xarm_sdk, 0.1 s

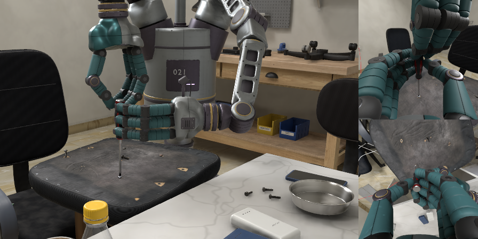R 819 -247 205, 2 5 -100, -39 92 4, 17, tips 0 -29 231, 37 2 230, 0 16 235, -37 13 234. L 838 -235 154, -1 -100 0, -100 1 0, 24, tips 0 29 232, 37 -26 229, 0 -24 232, -37 -20 237. Camera 2074 -178 461, -97 8 -25, 8 100 1
right.set_servo_cartesian([818.8, -247.4, 204.6, 177.7, 2.0, -157.0])
right.set_gripper_position(70)
right.move_thumb(0.0, -28.9, 231.2)
right.move_index(36.8, 1.8, 230.4)
right.move_middle(0.0, 15.9, 234.7)
right.move_ring(-36.8, 13.1, 234.3)
left.set_servo_cartesian([838.3, -234.8, 154.3, 10.3, -89.8, 79.2])
left.set_gripper_position(103)
left.move_thumb(0.0, 28.9, 231.6)
left.move_index(36.8, -26.1, 229.5)
left.move_middle(0.0, -23.9, 232.4)
left.move_ring(-36.8, -19.6, 237.0)

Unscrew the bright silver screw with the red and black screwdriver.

right.set_servo_cartesian([819.8, -249.0, 205.5, 177.8, 2.1, -157.0])
right.set_gripper_position(9)
right.move_thumb(0.0, -12.7, 224.7)
right.move_index(36.9, 1.4, 230.2)
right.move_middle(0.0, 3.1, 229.7)
right.move_ring(-36.9, 1.7, 229.3)
left.set_servo_cartesian([837.9, -234.2, 149.4, 166.4, -89.5, -76.5])
left.set_gripper_position(41)
left.move_thumb(0.0, -0.2, 220.1)
left.move_index(36.9, -14.2, 225.5)
left.move_middle(0.0, 9.4, 217.3)
left.move_ring(-36.9, -5.6, 231.4)
